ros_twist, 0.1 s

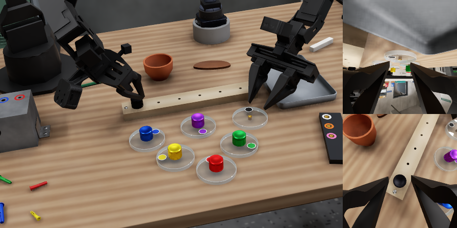R 307 -244 773, -21 45 -87, 88 48 4, 40. L 380 1 752, 46 -68 -57, 83 56 0, 36. Camera 1090 -263 1258, -81 10 -57, 18 98 -9

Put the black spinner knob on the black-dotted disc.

right_twist: {linear: {x: -0.001, y: -0.003, z: -0.055}, angular: {x: -0.05, y: 0.14, z: 0.01}}
right_gripper: {position: 0.040}
left_twist: {linear: {x: 0.004, y: -0.001, z: -0.025}, angular: {x: 0.00, y: 0.00, z: 0.00}}
left_gripper: {position: 0.036}
